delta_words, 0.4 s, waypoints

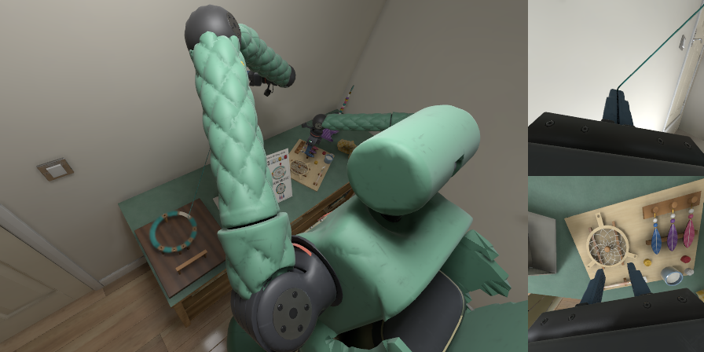R 432 960 1044, 0 100 -1, 48 1 88, 41. L -39 508 954, -96 21 18, -20 -7 -98, 1. Base. Camera 1130, 12 76 64, 99 -16 0

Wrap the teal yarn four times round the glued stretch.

R down 1 away 1 L left 12 down 90 near 18 tipaway 3 ccw 12 tipright 7 close 1 B500500500
